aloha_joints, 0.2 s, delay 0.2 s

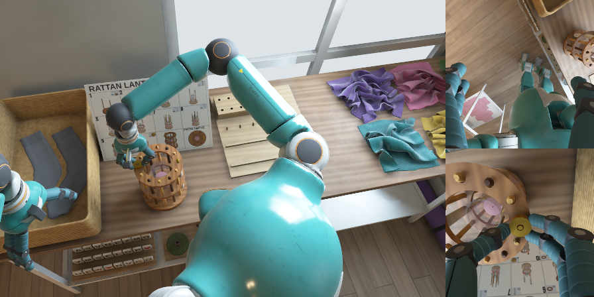R joints 116 39 -93 95 108 -75 30, 447 -13 223, 0 0 -100, 71 71 0, 19, tips 0 -19 145, 12 19 146, -12 14 146. L joints 128 87 -69 107 -51 115 -15, 327 274 496, 0 -1 -100, 27 -96 1, 126, tips 0 75 145, 12 -74 147, -12 -74 147. Torso joints 471. Base. Camera -57 245 1162, 30 -42 -85, -78 -63 4
[2.233, 1.520, -1.212, 1.873, -0.886, 2.008, -0.268, 1.00, 0.000, 0.075, 0.145, 0.012, -0.074, 0.147, -0.012, -0.074, 0.147, 2.016, 0.686, -1.630, 1.650, 1.886, -1.308, 0.520, 0.15, 0.000, -0.019, 0.145, 0.012, 0.019, 0.146, -0.012, 0.014, 0.146, 0.471, 0.000, 0.000, 0.000]

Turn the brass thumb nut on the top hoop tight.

[2.234, 1.519, -1.212, 1.872, -0.886, 2.008, -0.267, 1.00, 0.000, 0.075, 0.145, 0.012, -0.074, 0.147, -0.012, -0.074, 0.147, 2.089, 0.683, -1.729, 1.657, 1.957, -1.235, 1.351, 0.03, 0.000, -0.012, 0.143, 0.012, 0.012, 0.144, -0.012, 0.009, 0.145, 0.471, 0.000, 0.000, 0.000]
